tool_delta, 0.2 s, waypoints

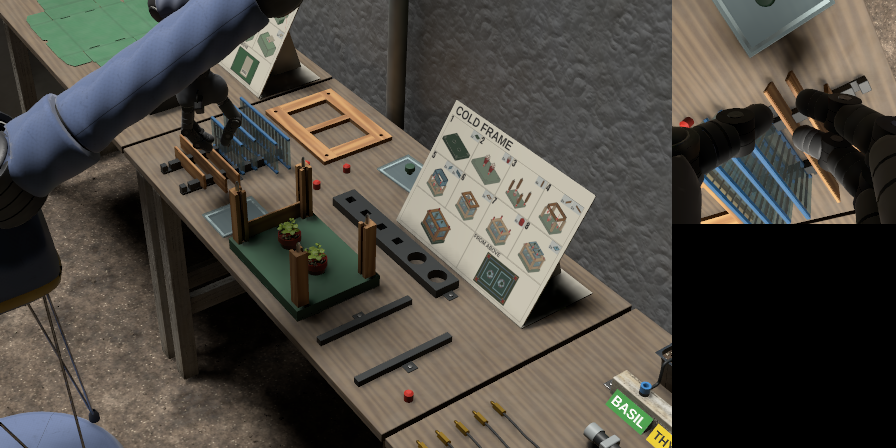R -273 1298 1997, 15 99 9, -99 14 3, 15, tips 0 -20 177, 15 18 178, -15 18 178. Base. Camera 2237, 0 61 79, 100 1 0

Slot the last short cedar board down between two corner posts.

R469535511505497470499t500501500i500499500m500499500 B500500501
